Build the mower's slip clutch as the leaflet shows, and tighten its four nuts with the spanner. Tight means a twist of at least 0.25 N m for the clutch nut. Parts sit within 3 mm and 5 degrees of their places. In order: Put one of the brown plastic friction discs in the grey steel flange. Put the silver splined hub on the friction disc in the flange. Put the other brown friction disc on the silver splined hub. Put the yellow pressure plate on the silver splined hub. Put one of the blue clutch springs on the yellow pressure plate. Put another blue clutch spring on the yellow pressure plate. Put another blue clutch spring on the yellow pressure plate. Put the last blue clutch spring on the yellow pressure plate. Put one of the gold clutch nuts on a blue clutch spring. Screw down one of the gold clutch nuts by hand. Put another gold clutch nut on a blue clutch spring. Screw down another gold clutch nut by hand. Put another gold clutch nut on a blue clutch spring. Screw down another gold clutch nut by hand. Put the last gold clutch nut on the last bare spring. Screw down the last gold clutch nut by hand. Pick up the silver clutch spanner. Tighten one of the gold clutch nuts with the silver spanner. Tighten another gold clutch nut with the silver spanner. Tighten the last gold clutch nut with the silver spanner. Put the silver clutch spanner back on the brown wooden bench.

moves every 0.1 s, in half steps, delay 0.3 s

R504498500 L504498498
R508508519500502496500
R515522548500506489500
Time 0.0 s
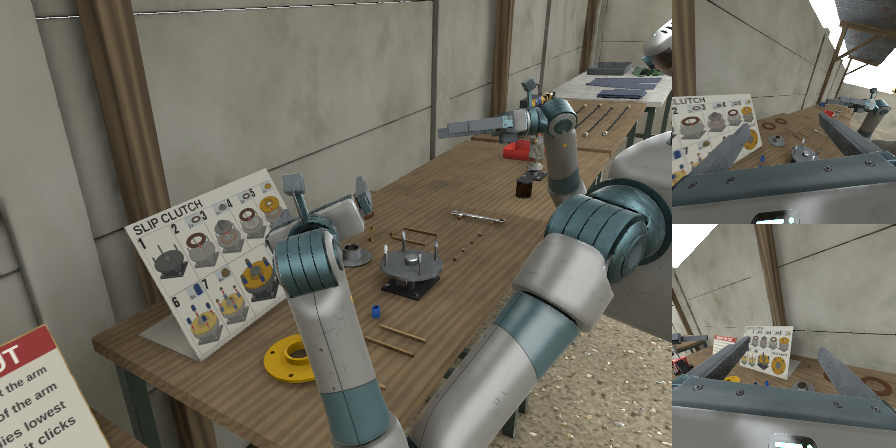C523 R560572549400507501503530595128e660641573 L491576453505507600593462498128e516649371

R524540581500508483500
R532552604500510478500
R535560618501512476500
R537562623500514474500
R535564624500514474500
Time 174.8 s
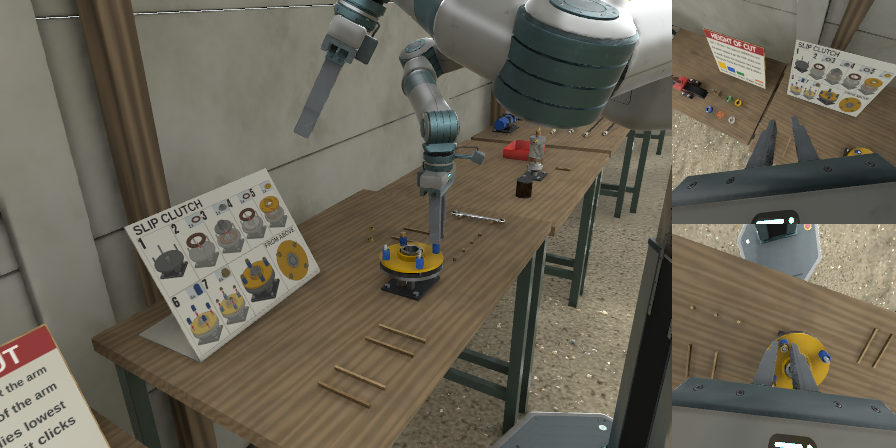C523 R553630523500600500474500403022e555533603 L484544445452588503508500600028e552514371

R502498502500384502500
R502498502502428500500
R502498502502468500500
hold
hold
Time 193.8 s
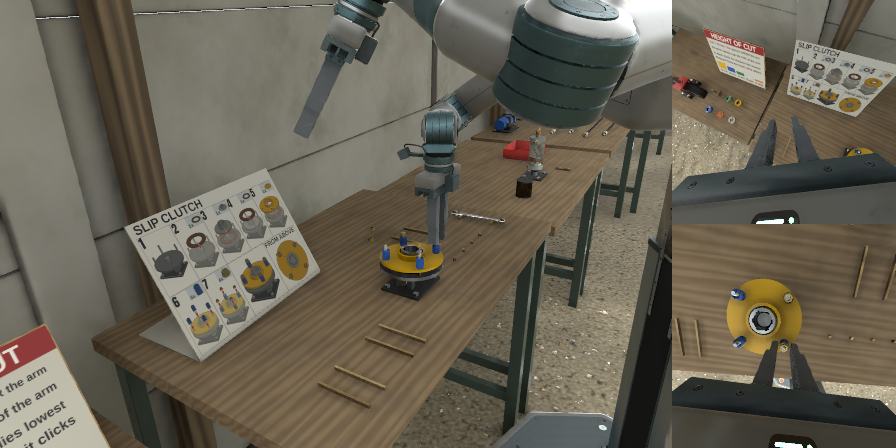C523 R553631523500600499563501578022e578572604 L485544445452588503508500600028e552515371

R502498502500406500500
R502498500500384500500
R502498502500378500500
R502498502500376500500
R502498502500376500500
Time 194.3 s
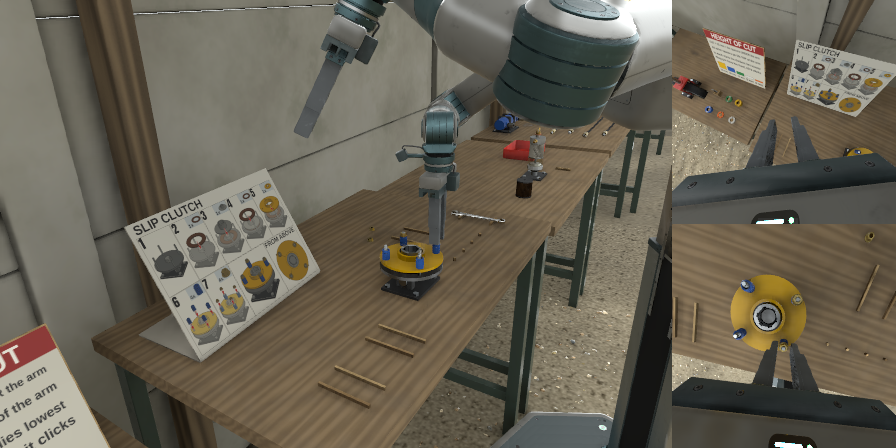C523 R553631523500600500532500595022e574567605 L484544445452588503508500600028e552515371

R502498502500376500500e468448505
R502498502498376500500
R502498502498376500500
R502498502500394500500
R502498500500434500500
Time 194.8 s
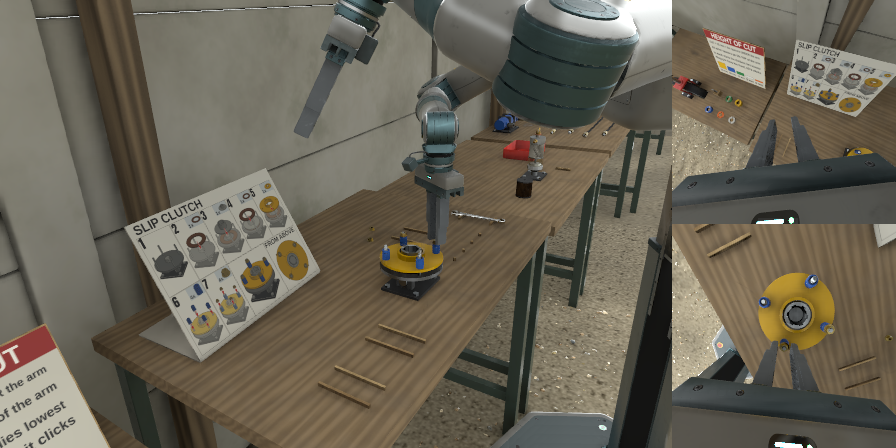C523 R553631523500600500444500583022e568557606 L484544445452588503508500600028e552515371

R502498500500470500500
hold
hold
hold
R501472504500496500500
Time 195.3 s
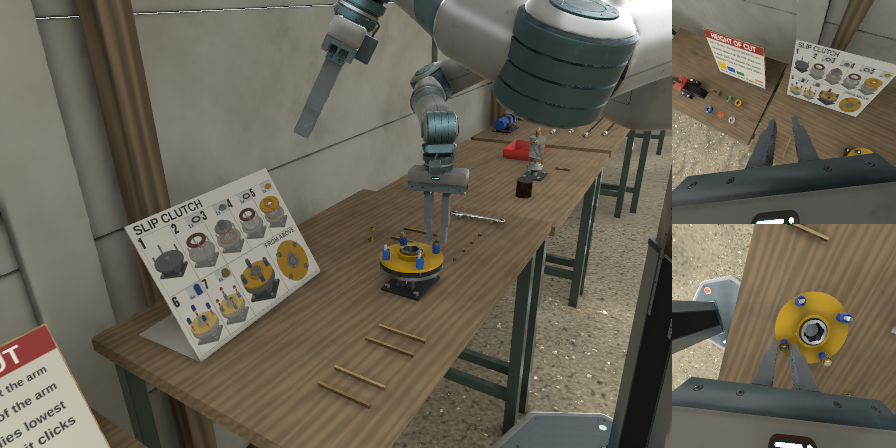C523 R553631523500600500408500540022e565552606 L484544445452588503508500600028e552515371

R498450511500492500500
R485446533500486500500
R476466561500482500500
R461486590500480500500e526454569
R451500608500480500500e537456577
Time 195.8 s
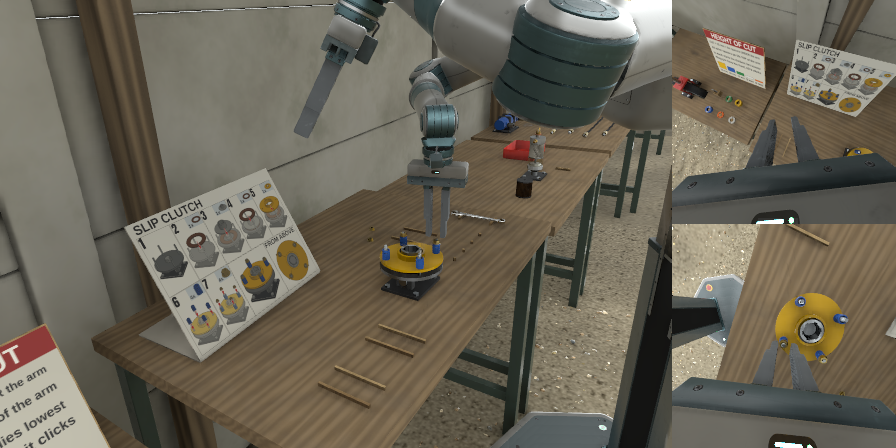C523 R552626524500600500407500536022e564550607 L484544445452588503508500600028e552515371

R447510617500476500500e541460574
R447518617500472500500
R447524617500470500500
R447528615500470502500
R444536613500470502500
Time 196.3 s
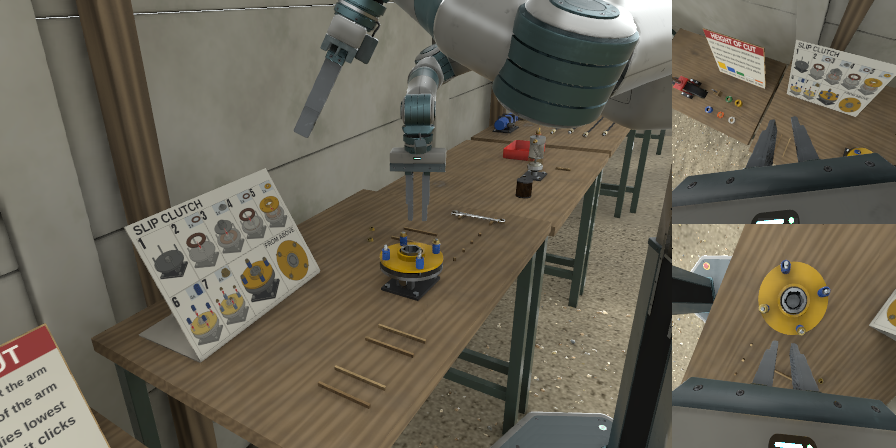C523 R542625546501600500402501519022e572539624 L485544445452588503508500600028e552515371

R444540609500470502500
R441546605500468500500
R439548604502468500500
R438550598502468502500
R439548594502470502500
